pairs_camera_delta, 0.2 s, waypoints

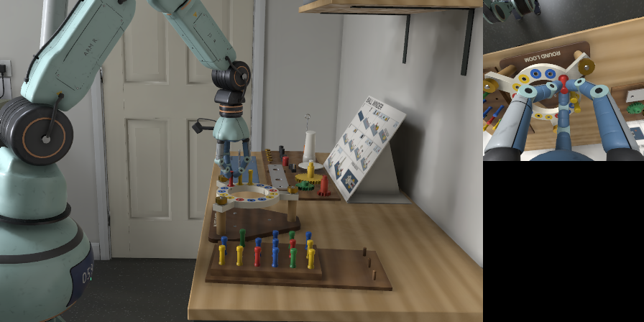R -27 29 1320, -1 97 26, 66 -19 73, 7, tips 0 -10 146, 11 6 145, -10 6 145. Base. Camera 485, 2 -97 -25

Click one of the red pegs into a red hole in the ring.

rotation rx=-0.8 ry=-0.4 rz=+0.4 grip=-7 thumb thumb_x=+0 thumb_y=+12 thumb_z=-6 index index_x=-16 index_y=-10 index_z=-9 middle middle_x=+15 middle_y=-9 middle_z=-9 | base forward=-1 left=+0 turn_left=+0.0
